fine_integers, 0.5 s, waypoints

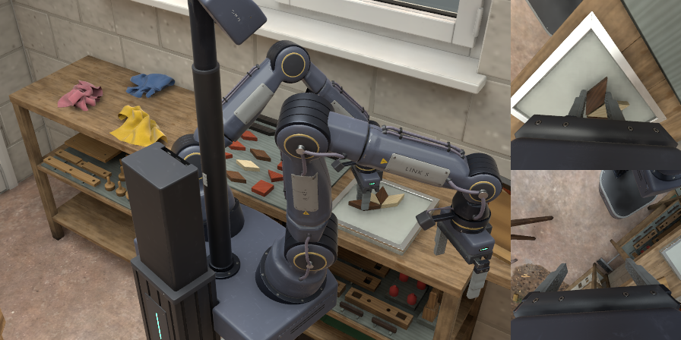R 180 -473 301, -1 0 -100, 44 90 0, 110. L 474 -29 41, 0 0 -100, 55 83 0, 34. Base. Camera -657 -836 1174, 53 60 -60, 73 -68 -3
17986,-47264,30104,-7096,-30533,-17,11000,47400,-2905,4137,-9014,-30055,23,3393,0,0,0

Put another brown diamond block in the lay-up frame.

18002,-47283,30092,-7096,-30532,-17,11000,47493,-2911,4010,-9011,-30054,24,4893,-2,-9,-4
